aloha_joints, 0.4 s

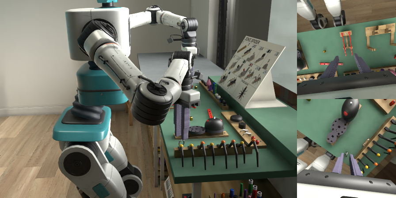R joints 47 55 -60 134 -112 100 40, 314 -212 57, 0 0 -100, 50 -87 0, 24. L joints 100 48 -102 115 -85 83 -113, 409 192 138, 0 0 -100, -2 100 0, 64. Torso joints 329. Base. Camera 161 -1146 497, 4 95 -31, 100 -5 -2
[1.753, 0.832, -1.777, 2.004, -1.489, 1.454, -1.969, 0.50, 0.820, 0.960, -1.055, 2.334, -1.956, 1.752, 0.706, 0.19, 0.329, 0.000, 0.000, 0.000]

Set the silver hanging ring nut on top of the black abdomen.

[1.753, 0.827, -1.778, 2.001, -1.489, 1.457, -1.966, 0.50, 0.812, 0.961, -1.062, 2.330, -1.968, 1.742, 0.683, 0.19, 0.329, 0.000, 0.000, 0.001]
